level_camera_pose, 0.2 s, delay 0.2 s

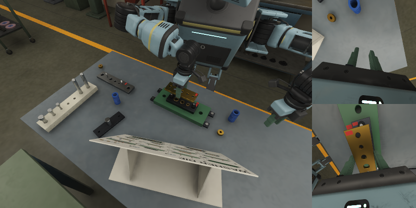R 110 548 498, 0 100 1, -55 1 -84, 56. L 432 519 308, 0 100 0, 97 1 26, 31. Base. Camera 650, -1 79 61, 100 2 0
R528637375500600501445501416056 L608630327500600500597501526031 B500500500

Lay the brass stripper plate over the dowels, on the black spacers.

R530640370500600501445500416046
